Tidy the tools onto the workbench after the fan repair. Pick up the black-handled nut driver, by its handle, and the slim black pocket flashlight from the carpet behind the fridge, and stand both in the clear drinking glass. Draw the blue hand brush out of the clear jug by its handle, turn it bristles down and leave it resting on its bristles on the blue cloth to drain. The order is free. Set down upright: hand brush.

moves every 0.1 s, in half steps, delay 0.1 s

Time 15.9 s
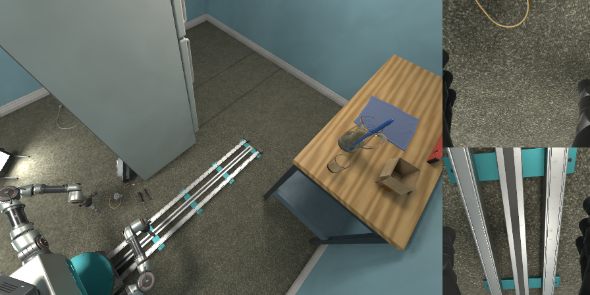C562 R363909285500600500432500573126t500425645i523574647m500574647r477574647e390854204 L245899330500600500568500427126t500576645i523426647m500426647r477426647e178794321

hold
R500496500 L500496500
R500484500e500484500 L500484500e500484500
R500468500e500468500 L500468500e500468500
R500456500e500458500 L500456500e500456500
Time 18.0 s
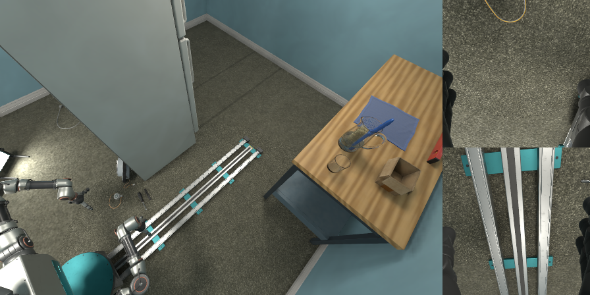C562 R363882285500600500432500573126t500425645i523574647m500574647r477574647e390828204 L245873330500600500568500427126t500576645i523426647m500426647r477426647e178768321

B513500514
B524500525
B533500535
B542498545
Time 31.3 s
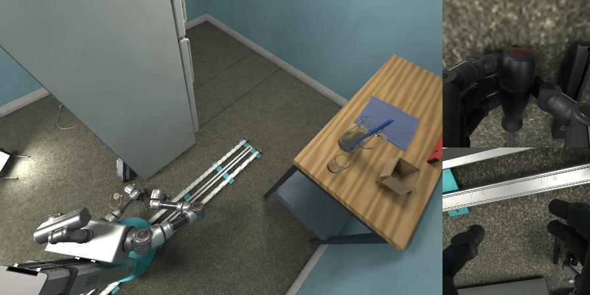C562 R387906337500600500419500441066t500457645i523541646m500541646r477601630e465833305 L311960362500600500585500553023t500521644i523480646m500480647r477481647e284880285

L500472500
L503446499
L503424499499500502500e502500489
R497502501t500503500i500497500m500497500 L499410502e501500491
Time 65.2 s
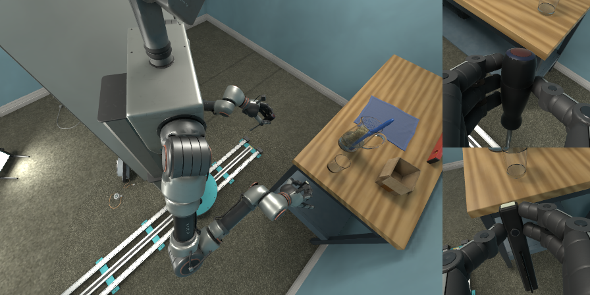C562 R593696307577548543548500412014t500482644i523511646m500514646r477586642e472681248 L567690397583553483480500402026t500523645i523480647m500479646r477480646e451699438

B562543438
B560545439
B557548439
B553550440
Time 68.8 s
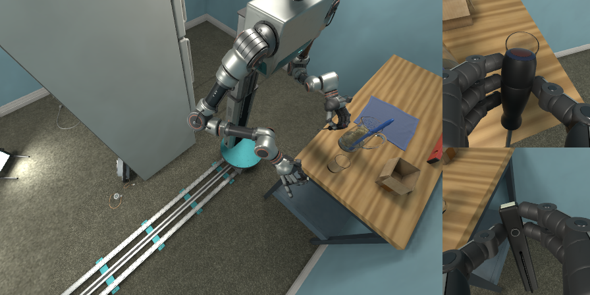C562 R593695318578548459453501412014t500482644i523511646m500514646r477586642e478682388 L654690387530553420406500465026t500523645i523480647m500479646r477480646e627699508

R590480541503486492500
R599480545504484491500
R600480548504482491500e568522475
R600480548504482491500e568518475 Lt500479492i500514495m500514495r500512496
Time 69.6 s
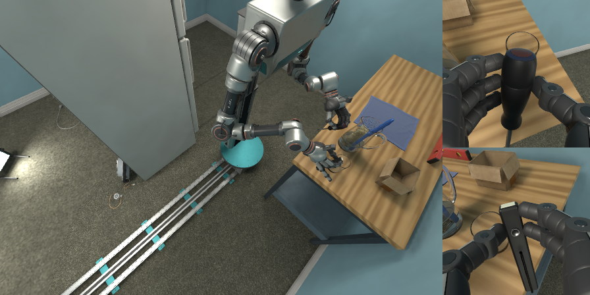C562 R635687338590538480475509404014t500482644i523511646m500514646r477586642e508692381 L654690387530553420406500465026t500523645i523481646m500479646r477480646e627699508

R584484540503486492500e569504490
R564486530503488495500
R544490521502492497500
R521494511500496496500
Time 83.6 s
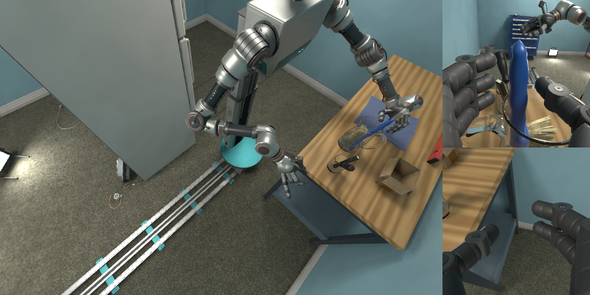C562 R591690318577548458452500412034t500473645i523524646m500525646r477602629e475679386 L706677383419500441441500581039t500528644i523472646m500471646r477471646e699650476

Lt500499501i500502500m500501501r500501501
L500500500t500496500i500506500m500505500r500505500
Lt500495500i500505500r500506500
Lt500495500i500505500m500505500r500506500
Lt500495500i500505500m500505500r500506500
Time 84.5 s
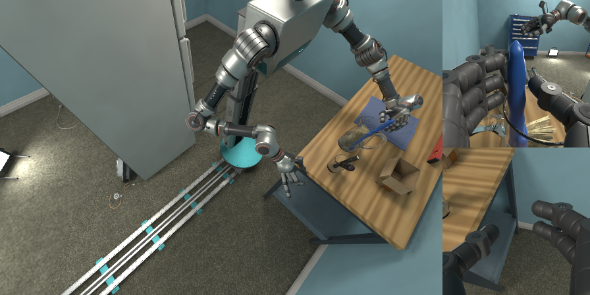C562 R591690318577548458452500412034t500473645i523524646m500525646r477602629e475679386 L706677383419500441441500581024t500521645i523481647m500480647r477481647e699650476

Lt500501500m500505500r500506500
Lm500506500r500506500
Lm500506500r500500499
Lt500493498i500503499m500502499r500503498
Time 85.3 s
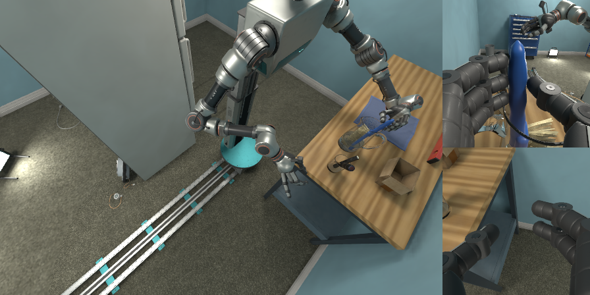C562 R591690318577548458452500412034t500473645i523524646m500525646r477602629e475679386 L706677383419500441441500581017t500520644i523483646m500485647r477487647e699650476

Lm500513495
hold
hold
hold
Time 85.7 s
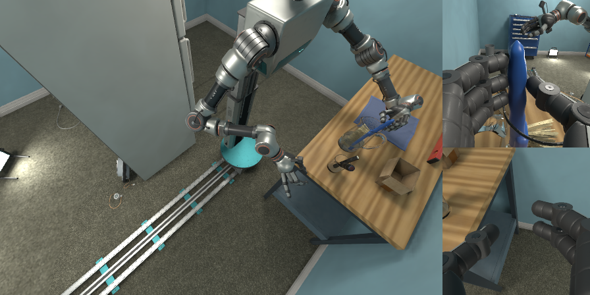C562 R591690318577548458452500412034t500473645i523524646m500525646r477602629e475679386 L706677383419500441441500581016t500519644i523483646m500485647r477487647e699650476

hold
L502500504
hold
hold
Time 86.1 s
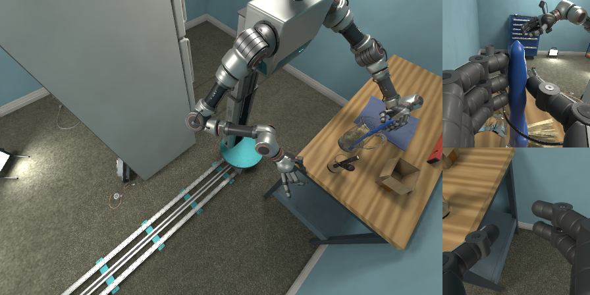C562 R591690318577548458452500412034t500473645i523524646m500525646r477602629e475679386 L706677383419500441441500581016t500519644i523483646m500485647r477487647e699650476

hold
L498472499e516478523
L497446501e527466539
L498432503502498501500e528468542
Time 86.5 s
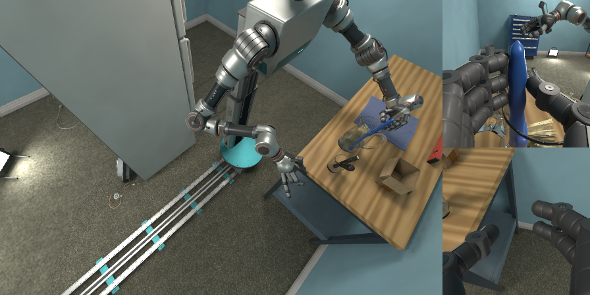C562 R591690318577548458452500412034t500473645i523524646m500525646r477602629e475679386 L706675383419500441441500581016t500519644i523483646m500485647r477487647e701649478

L498426503
L497416501
L497408501
L500400500
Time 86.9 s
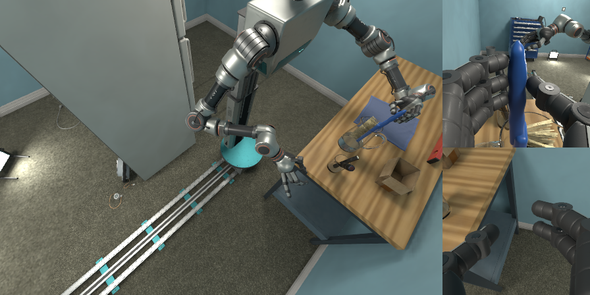C562 R591690318577548458452500412034t500473645i523524646m500525646r477602629e475679386 L705659383420500440440499580016t500519644i523484646m500485647r477487647e706641486

L500394500
L499392502
L501394503498498499500
L501404510498490496500
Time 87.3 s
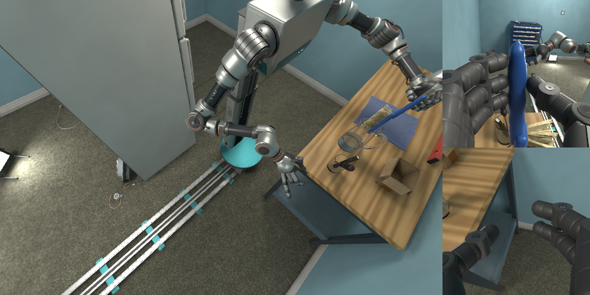C562 R591690318577548458452500412034t500473645i523524646m500525646r477602629e475679386 L705636383420500440440499580016t500519644i523484646m500485647r477487647e710632491

L501420520499480494500
L506452539496464488500e507468607
L506484554495452482500e494472642
L505500563496446481500e481478647
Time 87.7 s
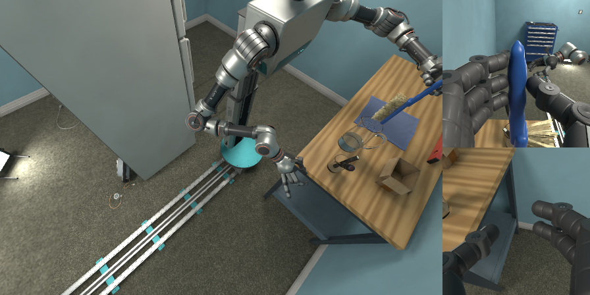C562 R591690318577548458452500412034t500473645i523524646m500525646r477602629e475679386 L706620387430504428429505570016t500519644i523484646m500485647r477487647e713623506

L506504561496444481500
L505504555494444480500
L504502550496448481500
L503502540495458485500t500479491i500513495m500514494
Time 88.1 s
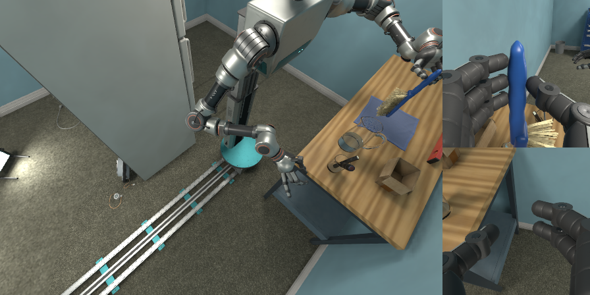C562 R591690318577548458452500412034t500473645i523524646m500525646r477602629e475679386 L708620400467509406408519534016t500519644i523483646m500485647r477487647e707620536

L502502530496468488500
L503502525498472489500
L502502523498472492500
L502504527498470489500
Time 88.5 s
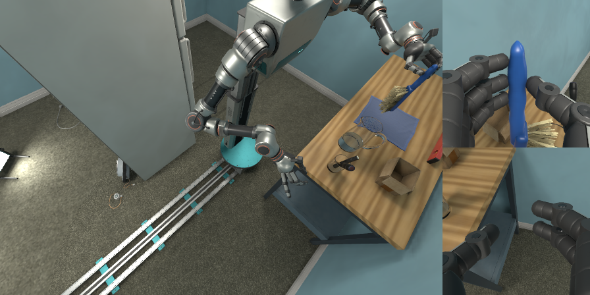C562 R591690318577548458452500412034t500473645i523524646m500525646r477602629e475679386 L709621407494509401405529508016t500519644i523484646m500485647r477487647e700621548

L502504530497468486500
L503504533497466486500
L505516537500460481500e469554518
L504536541503454473500e465566513
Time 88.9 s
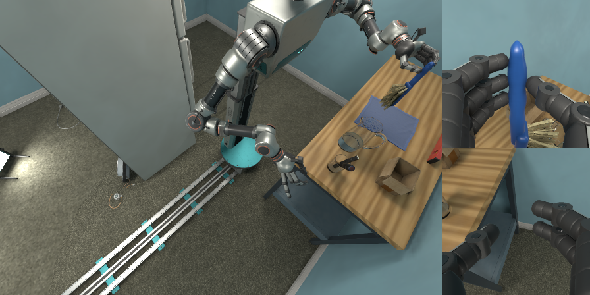C562 R591690318577548458452500412034t500473645i523524646m500525646r477602629e475679386 L710622413518507402408538485016t500519644i523483646m500485647r477487647e694630554

L503560543508456465500e462568507
L504580538516462460500e462568504
L504602531523468458500e461568498
L502616523528474456500e460564496
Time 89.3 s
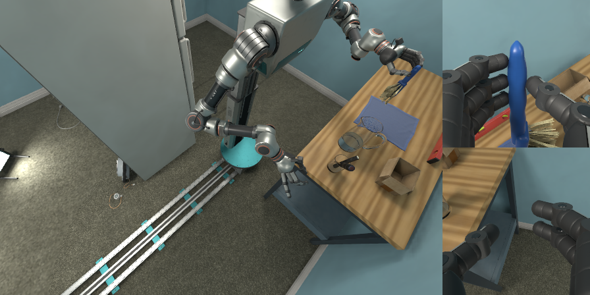C562 R591690318577548458452500412034t500473645i523524646m500525646r477602629e475679386 L712634423550504413429560462016t500519644i523483646m500485647r477488647e686644556

L501622520533478457500e460558496
L501624520534480458500e459556493
L499624521533482460500e460554491
L497622519532484461500e462550489
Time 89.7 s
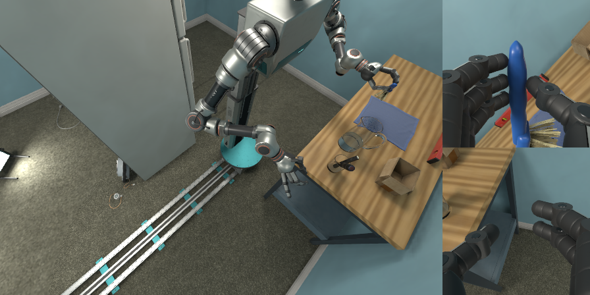C562 R591690318577548458452500412034t500473645i523524646m500525646r477602629e475679386 L713660428566504425460586469016t500520644i523483646m500485647r477488647e677657555

L493622519530488465500e464542489
L490622520527492470500e467536488
L486620522526496474500e472530489
L481618521526498479500e477526488
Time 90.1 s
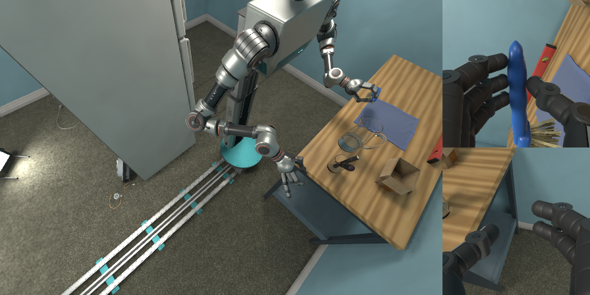C562 R591690318577548458452500412034t500473645i523524646m500525646r477602629e475679386 L712687433574500432487598486016t500520644i523483646m500486647r477488646e669667553

L482608517521500482500t500479492r500511496
L487592513516500486500
L493574507512500493500
L498562503507500497500
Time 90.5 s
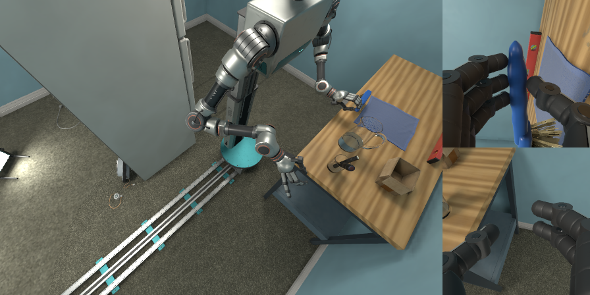C562 R591690318577548458452500412034t500473645i523524646m500525646r477602629e475679386 L708711437574500433500600500016t500520645i523483646m500486647r477489646e664673549

L499548502
L500534500
L500518500
hold
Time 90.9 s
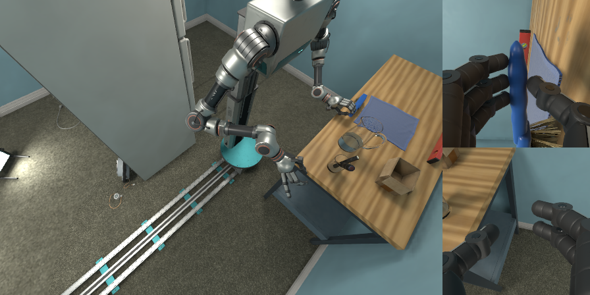C562 R591690318577548458452500412034t500473645i523524646m500525646r477602629e475679386 L708722437574500433502600502016t500520645i523484646m500486646r477489647e662677546

hold
Lt500480492i500512496m500512495r500510496
Lt500491497i500505498m500505498r500504498
Lt500501500i500499500m500499500r500499500
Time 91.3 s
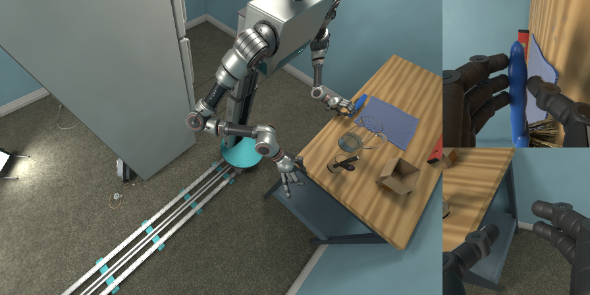C562 R591690318577548458452500412034t500473645i523524646m500525646r477602629e475679386 L708723437574500433502600503016t500520645i523484646m500486646r477488647e662677545

Lt500501500
Lt500502500i500499500m500499500r500499500
Lt500502500i500498500m500498500r500498500
Lt500504500i500496500m500496500r500496500
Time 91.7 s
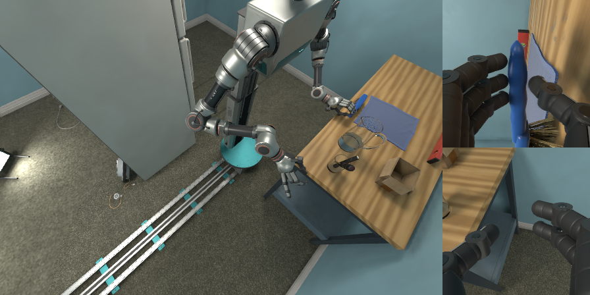C562 R591690318577548458452500412034t500473645i523524646m500525646r477602629e475679386 L708723437574501433502600503020t500522645i523482646m500484647r477486647e662677545

Lt500507500i500493500m500491500r500489500
Lt500504500i500495500
Lt500501500
Lr500497499
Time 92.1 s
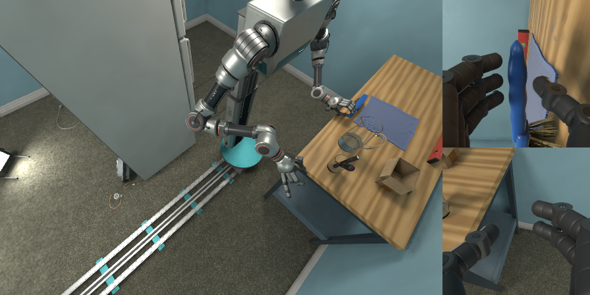C562 R591690318577548458452500412034t500473645i523524646m500525646r477602629e475679386 L708723437574501433502600503033t500528645i523476646m500477647r477478647e662677545

hold
hold
L483500515
L466498530t500502500i500497500m500498500r500497500
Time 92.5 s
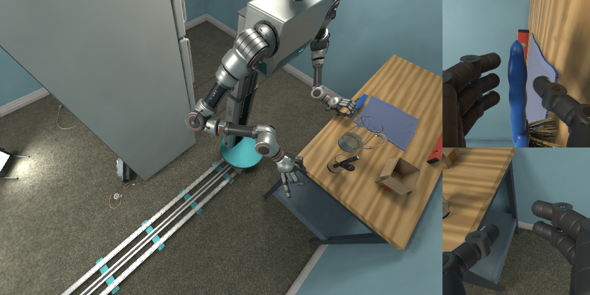C562 R591690318577548458452500412034t500473645i523524646m500525646r477602629e475679386 L708723437574501433502600503034t500527645i523475647m500475647r477475646e662677545

L461494539502500504500t500504500i500496500m500496500r500496500
L464488537508500510500i500496500
L481480526516502523500
L500472514523504534500
